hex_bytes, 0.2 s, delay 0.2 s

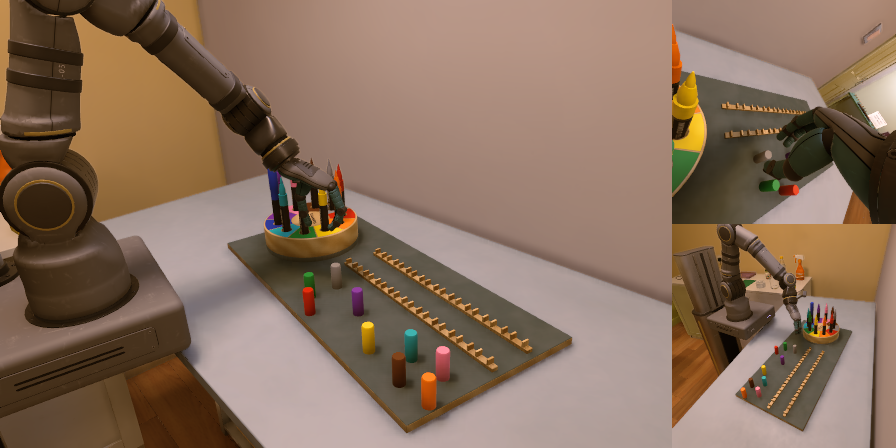R -50 348 808, 0 100 0, 94 0 -34, 32, tips 13 17 105, 18 62 105, 4 62 105. Base. Camera 474, -3 40 92, 100 7 0

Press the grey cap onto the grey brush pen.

7E381A85D800800800989800800800800800800800800800800800800
